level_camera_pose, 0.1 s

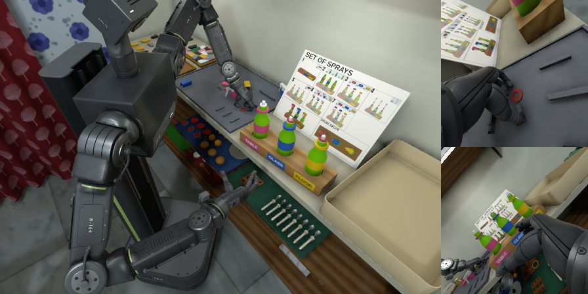R 31 638 511, 6 0 100, 100 0 -6, 81, tips 13 -10 103, 18 89 104, 3 90 105, -11 90 102, -24 88 86. L 78 742 978, -4 100 2, -86 -4 51, 24, tips 13 -14 91, 14 -65 91, 5 -37 63, -8 -34 56, -18 -33 50. Base. Camera 1569, -3 71 70, 100 4 0
R508659378506500600600500494081t500500500i500500500m500500500r500500500l500500500 L520686495496600502414496551024t500500500i500500500m500500500r500500500l500500500 B500500500

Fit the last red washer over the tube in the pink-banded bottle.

L520686495496600502414496551022t500498500i500503500
